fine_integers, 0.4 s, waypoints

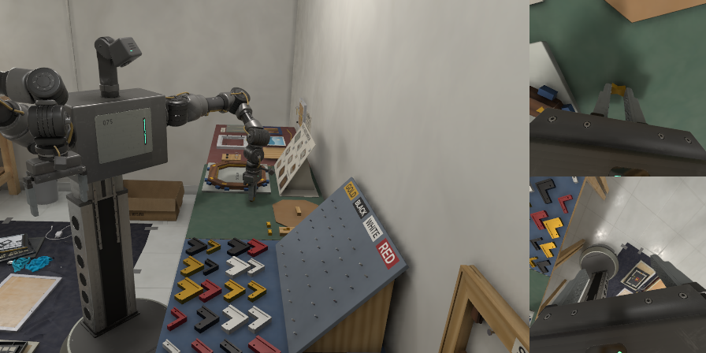R 450 -374 1171, 0 0 -100, 0 -100 0, 110. L 233 566 828, 0 1 -100, 35 -94 -1, 23. Base. Camera 1445 -761 1643, -61 70 -37, 75 67 5
45017,-37387,117122,31405,3,-34,11000,23259,56644,82828,-30835,-5631,-10,2325,0,0,0

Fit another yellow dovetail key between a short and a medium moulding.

45011,-37385,117126,31402,3,-30,11000,19023,59064,86707,-29923,-9380,26,2005,-4,-18,-4
